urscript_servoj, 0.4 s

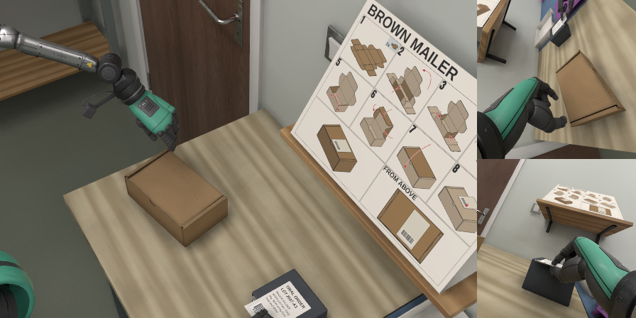R joints -36 62 19 101 41 33 35, 492 -430 878, 81 35 -47, 52 -8 85, 0, tips 15 40 124, 17 55 127, 6 43 68, -10 40 61, -21 39 55. L joints 129 25 -131 84 -37 34 125, 598 35 951, 23 5 -97, -18 98 1, 25, tips 15 -19 125, 15 -75 125, 6 -44 75, -10 -40 66, -21 -39 60. Torso joints 211. Base. Camera 33 -893 2083, 44 51 -74, 75 -66 -1
servoj([-0.6281, 1.0892, 0.3382, 1.7671, 0.7177, 0.5822, 0.6159]) # right
rq_move(255) # right
set_thumb([0.015, 0.040, 0.124]) # right
set_index([0.017, 0.055, 0.127]) # right
set_middle([0.006, 0.043, 0.068]) # right
set_ring([-0.010, 0.040, 0.061]) # right
set_little([-0.021, 0.039, 0.055]) # right
servoj([2.2586, 0.4417, -2.2819, 1.4695, -0.6419, 0.5938, 2.1766]) # left
rq_move(188) # left
set_thumb([0.015, -0.019, 0.125]) # left
set_index([0.015, -0.075, 0.125]) # left
set_middle([0.006, -0.044, 0.075]) # left
set_ring([-0.010, -0.040, 0.066]) # left
set_little([-0.021, -0.039, 0.060]) # left
set_torso([0.211])
set_base([0.000, 0.000, 0.0000])

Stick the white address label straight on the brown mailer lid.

servoj([-0.6837, 1.0914, 0.4204, 1.8096, 0.7161, 0.5447, 0.6385]) # right
set_thumb([0.016, 0.044, 0.123]) # right
set_index([0.018, 0.046, 0.124]) # right
set_middle([0.006, 0.044, 0.067]) # right
set_ring([-0.011, 0.041, 0.059]) # right
set_little([-0.021, 0.040, 0.055]) # right
servoj([2.2612, 0.4432, -2.2826, 1.4730, -0.6425, 0.5925, 2.1777]) # left
rq_move(189) # left
set_thumb([0.015, -0.019, 0.124]) # left
